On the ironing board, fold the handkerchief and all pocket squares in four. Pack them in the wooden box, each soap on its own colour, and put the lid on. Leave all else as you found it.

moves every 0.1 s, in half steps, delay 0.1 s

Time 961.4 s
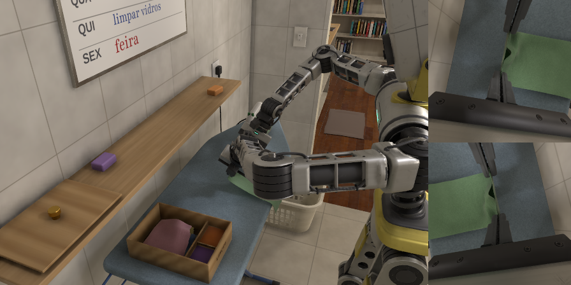C530 R524678518447579469416458535002e607602572 L516678498482582555584542465002e534612399

R491500505 L492500503
L494500501
L498500502
hold
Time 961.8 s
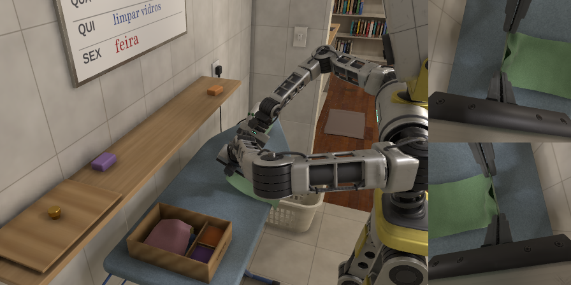C530 R523678519447579469416458535002e606602571 L514678498482582555584542465002e534612400

hold
hold
hold
hold
R496500501 L496500501502500498500
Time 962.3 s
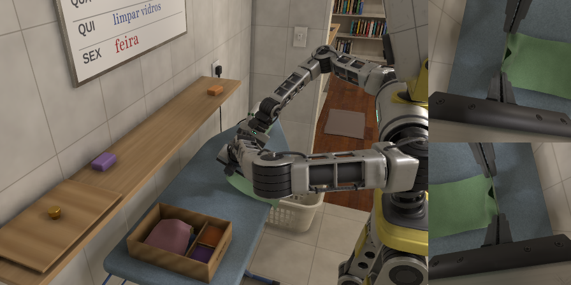C530 R523678519447579469416458535002e606602571 L514678498482582555584542465002e534612400

R492500503 L492500503
R487500504 L487500504
R489500505502502500500 L489500505
hold
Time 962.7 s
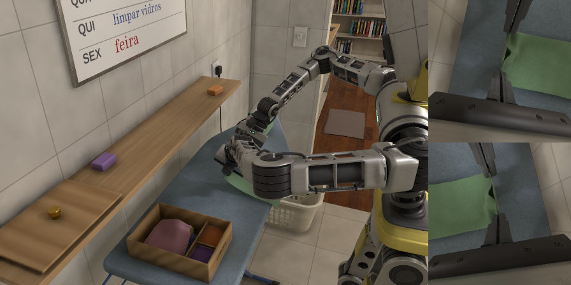C530 R521678520447579469417457535002e605602571 L512678499482581556584542465002e534612400

R498500500500500500500
hold
hold
hold
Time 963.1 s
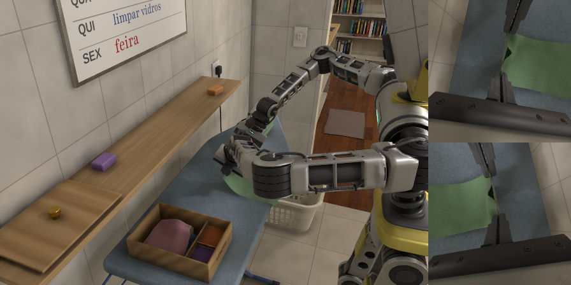C530 R521678520447579470417457535002e605602571 L512678499482581556584542465002e534612401

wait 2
R506502497 L506500497500500502500
R513502494502500502500 L513500494501500504500
R524502489503500506500 L521502491501500506500
R530502486503500508500 L530502488503500508500
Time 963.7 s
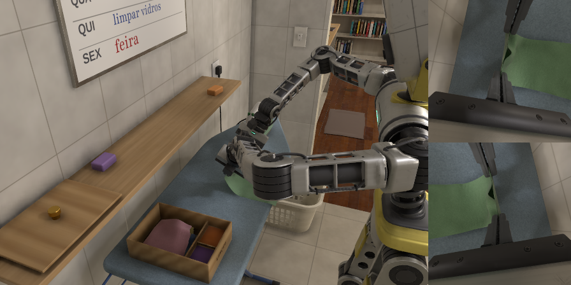C530 R523678519446579471417456535002e605602571 L514678498481580556583544466002e534612400

R534504484503500506500 L536502485503500508500
R537502483503500506500 L539502483501500506500
R539500483 L539500483501500504500e503502480
R540498485501500504500 L540500485501500504500e502502482
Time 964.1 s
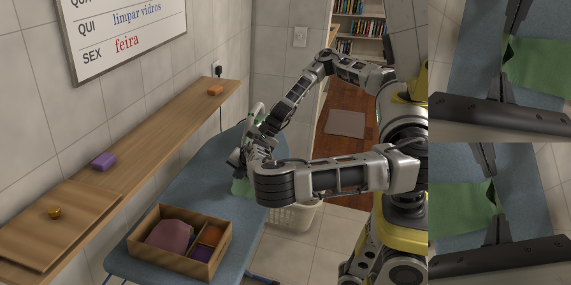C530 R530679515442576472420451534002e610606574 L522679495476578557580549466002e535613395

R540500485501500504500 L538500485501500504500
R540502485501500504500e521514509 L538502485501500504500
R539504483e521512511 L539504483
R539506483500500502500e515512506 L541508483502500502500
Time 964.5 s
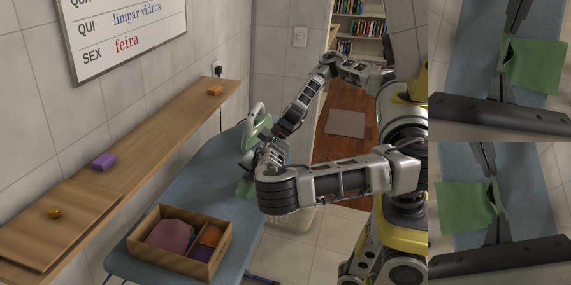C530 R539679512440575473421448533002e615609576 L530679491474577558579552467002e535615391

R538510485502500502500e517514508 L538510485
R539512483 L538512485
R538514485500500500500 L538514485
R538516485 L538518485
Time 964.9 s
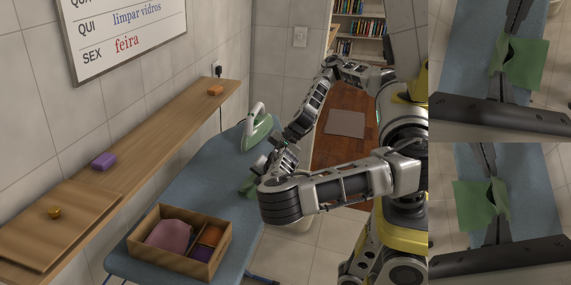C530 R548681508439574474422447533002e619613578 L539681488473576559578553467002e536619388

R536520485498500498500 L536520485498502498500
R534524486 L534524486
R530526488 L530526488498500498500
R526526489 L523526491
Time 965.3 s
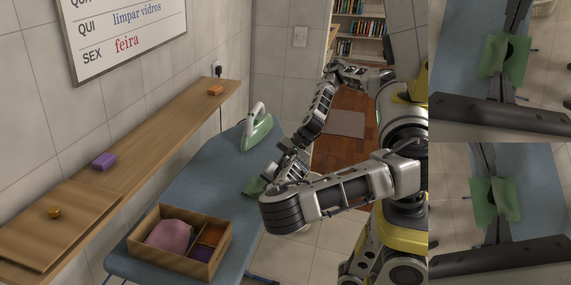C530 R554685505439575473421448533002e622618578 L546685485474577559579552466002e537623387

R519520492 L517522492
R513516496 L513516496
L506508497
hold
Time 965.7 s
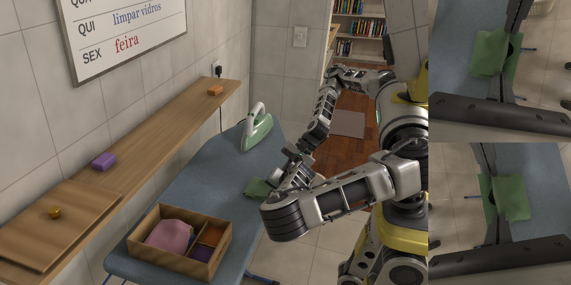C530 R559690503439575473421448533002e623622578 L550690483475577558579551466002e539628386

hold
hold
R500500500500500500518 L500500500500500500518
hold
hold
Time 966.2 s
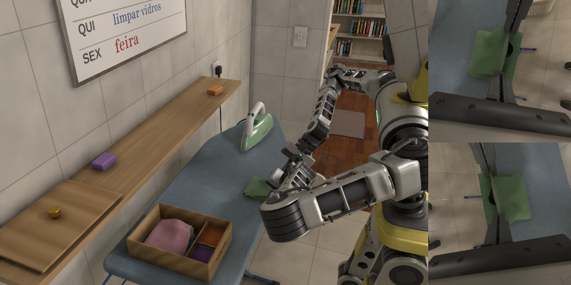C530 R559690503439575473421448533010e623622578 L550690483475577558579551466016e539628386

hold
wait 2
R504496501 L501494496
R514488504 L503484490
R519478509e531496510 L508478483
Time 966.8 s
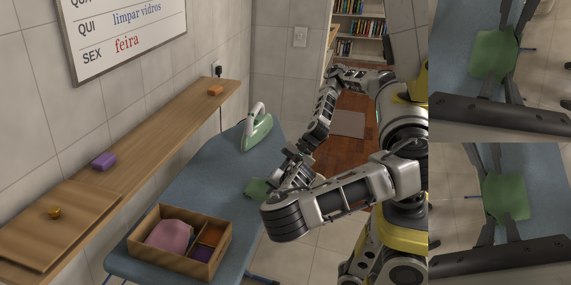C530 R559690503439575473421448533020e623622578 L550689483475577558579551466020e539628386

R521468513500500498500 L513476479500500502500
R514458516501500496500 L513482479501502508500
R497448520503502494500 L512496483500506514500e503500492
R485446524505504493500 L514508486500508518500
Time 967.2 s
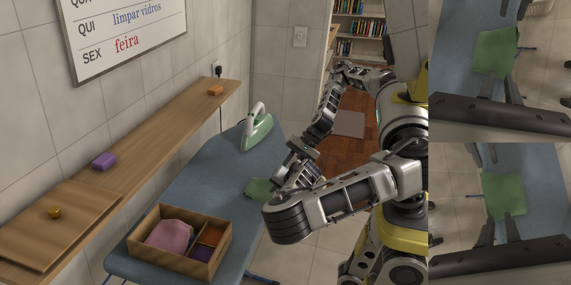C530 R563683506440576473421449533020e630618580 L552685479473576559577553466020e539626382

R477446525507504491500 L513510490501510520500
R474448527505504491500 L511510491501510520500
R476448527503504492500 L509508493500508518500
R482450532501504492500 L507506493500506514500
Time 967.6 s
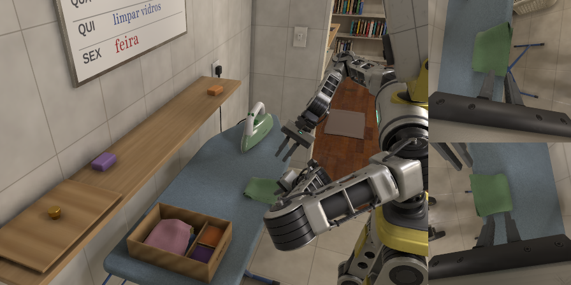C530 R559671512445580478419453534020e630609581 L555687476466572561566564461020e540629381

R485452534501504492500 L509504495500506512500
R487454537499504492500e520470503 L507504495501504510500
R487454541499504494500 L506502497501504510500
R488454543497502494500 L505504495499504508500
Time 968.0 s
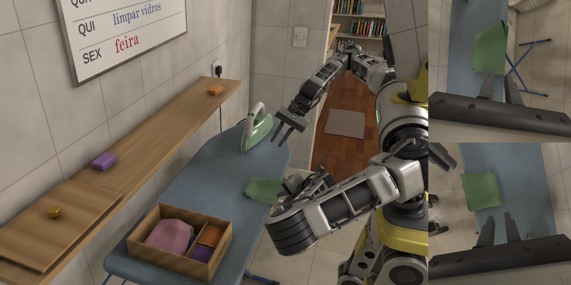C530 R555660519449584480417458536020e633603581 L557688475462568563558570459020e542631380

R490456545497502494500 L505504495499504508500
R488456545497504494500 L504502497499502506500
R488456545497504494500 L504502497501502506500
R490456545497504494500 L504504497501504506500
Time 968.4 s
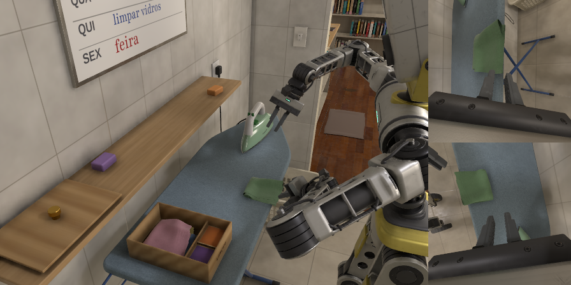C530 R553650529452585479416462539020e638600582 L558688474460566564553574457020e542633380

R490456545497504494500 L505504495499504506500
R488458545495504491500 L505504495499502506500
R486458545495504489500 L504504497501502506500
R486458543495504489500 L506504497501504508500
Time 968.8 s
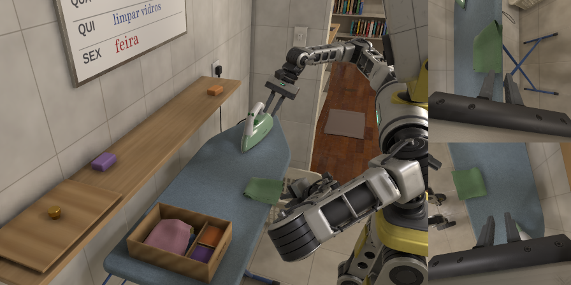C530 R551642537456587478415467542020e640598582 L559689473459564565549576456020e543634379

R488458543496504487500 L507504495499504508500
R488458543496504485500 L507502495499504508500
R488458545496504485500e477476493 L507502495501504508500
R488460545496504485500e473474490 L507504495501504508500
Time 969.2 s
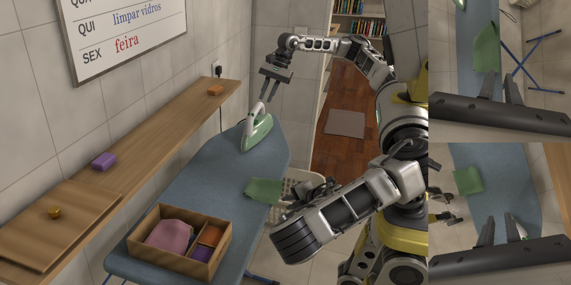C530 R548631548464590475414478546020e636595581 L560690472456561566542579455020e544636379

R488460545496506485500 L505504495501504508500
R486462543496506485500 L504504497501504508500
R487464541496504485500 L506502497499504508500e499502504
R489470535498504488500 L504502497499502508500
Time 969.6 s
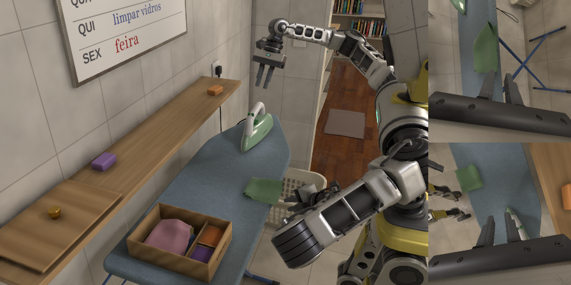C530 R546623557472592473414489549020e630590579 L561690471455558568537581455020e545638378

R493478525499502492500 L503502496501502506500
R496486516499502496500
hold
hold
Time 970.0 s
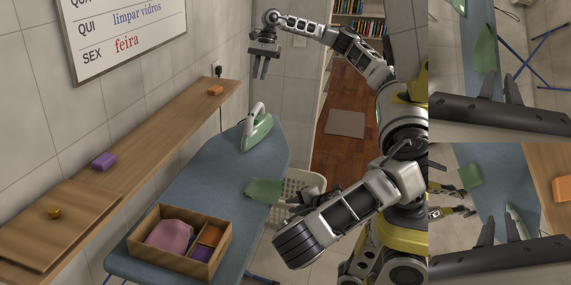C530 R544617564480594471414497551020e624587577 L562691470453556569532583454020e545638378

hold
L503500506500500502540
L504502513
L505504521502500502500
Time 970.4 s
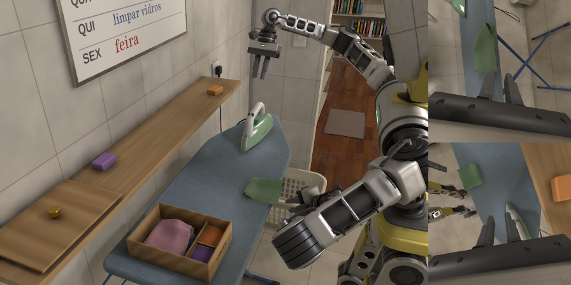C530 R544617564479594471414497552020e624587577 L562691470453555569531583454031e545639379

L505506525504500503500
L505508527506500503500
L505510527505500505500
L501512524505500505500
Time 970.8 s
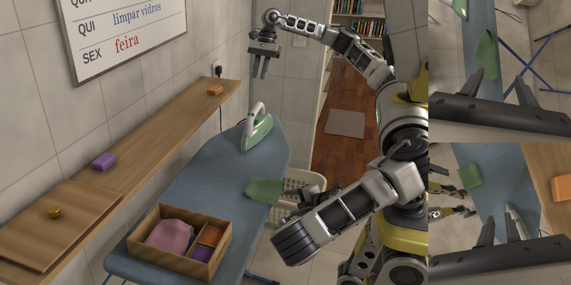C530 R544617564479594471414497552020e624587577 L563692475452553570530585456060e545643384

L497514524507500505500e503514521
L491518521509500507500e504514515
L485520518511500508500e507514509
L483514520509500505500
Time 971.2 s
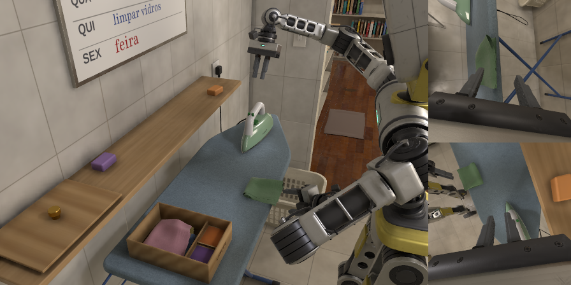C530 R544617564479594471414497552020e624587577 L563695481450547573526588461060e547646388

L483506522507500505500
L482502526505500505500
L482502526
L480498528502500500500
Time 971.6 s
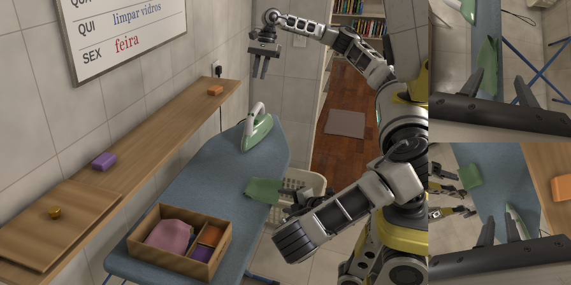C530 R544617564479594471414497552020e624587577 L559697486448540575522592467060e547648391

L480496528
L485490520
L492482511
L497476504
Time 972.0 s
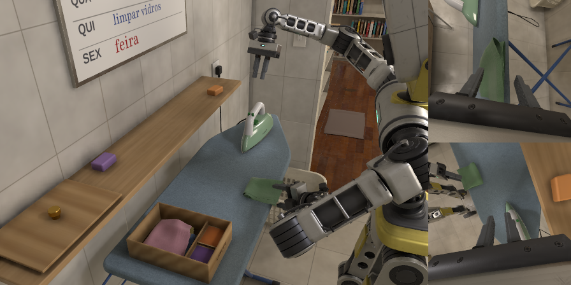C530 R544617564479594471414497552020e624587577 L555696491448539576522592468060e546648394

L500474500e490484501
L500478498e490486501
L502486498
hold
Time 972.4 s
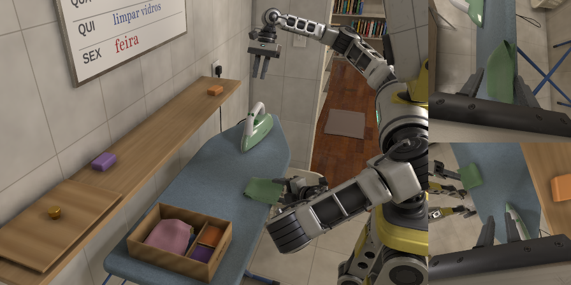C530 R544617564479594471414497552020e624587577 L555691492448539576522592467060e544645395

L500498500
hold
hold
L500500500500502500494
L498500500
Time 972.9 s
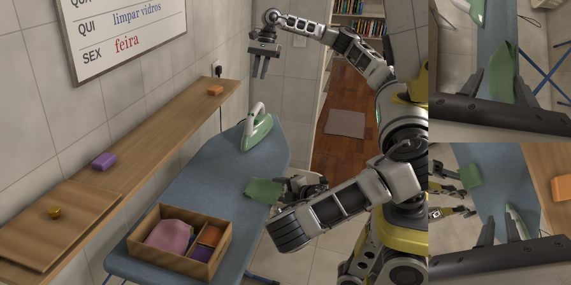C530 R544617564479594471414497552020e624587577 L555691491448539576522592467060e544645394

L498502500502500500494
L500506502502500500500
L500508500500502500494
L500506500
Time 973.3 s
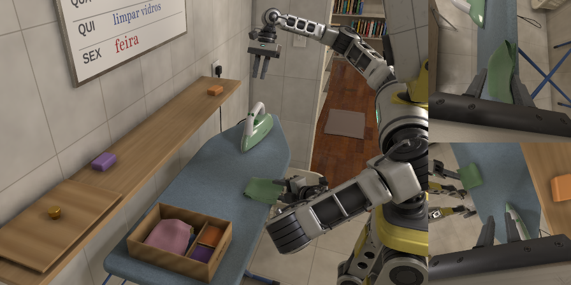C530 R544617564479594471414497552020e624587577 L555691492448539576522592468048e544645394

L500508500500500500494
L502510500
L502508498500500500494
L500506498
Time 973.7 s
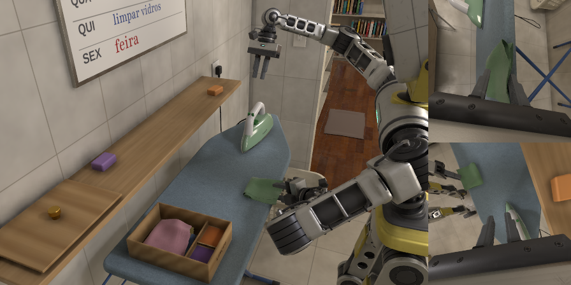C530 R544617564479594471414497552020e624587577 L555693491449539577522592468036e545646394

L500504500500500500494
hold
L500500500500498500494
hold
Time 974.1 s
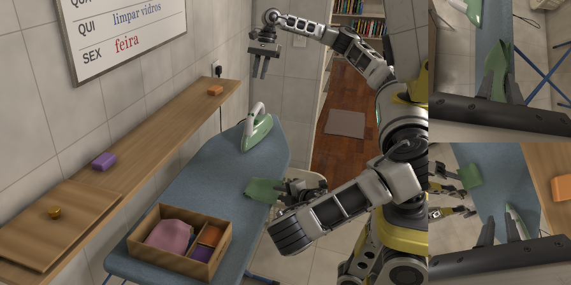C530 R544617564479594471414497552020e624587577 L555694491449539577522592468024e545646394

L500500500500500500494
hold
L500498500500500500496
hold
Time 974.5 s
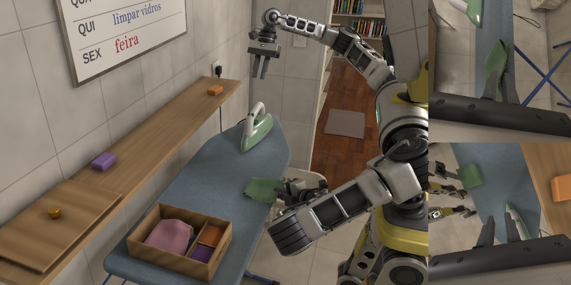C530 R544617564479594471414497552020e624587577 L555694491448539576522592468012e545646394

L500500500500500500497
hold
hold
hold
hold
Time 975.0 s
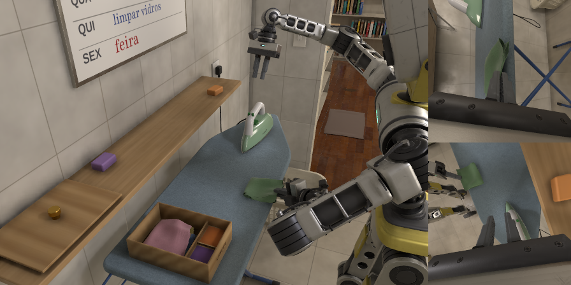C530 R544617564479594471414497552020e624587577 L555694491448539576522592468003e545646394

hold
L500498500
L498490500498500500500
L496482501494500497500
L494472501493500495500
L492462501491500493500e481462508
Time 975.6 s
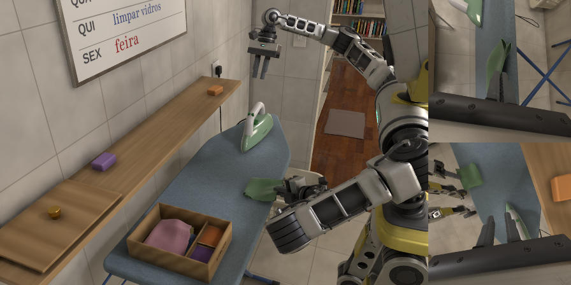C530 R544617564479594471414497552020e624587577 L555692491449541576523591466003e544645394

L490456501491500493500
L486454498491500495500
L483454492493500495500
L480456485493500495500
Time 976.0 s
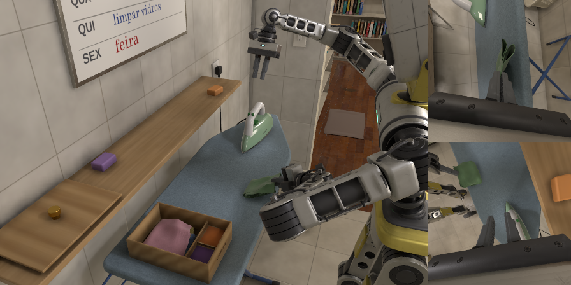C530 R544617564479594471414497552020e624587577 L553683491451548573527588460003e540636394

L477456479495500495500
L473458474496500497500
L471460474496500497500
L469462472494500497500e497444461
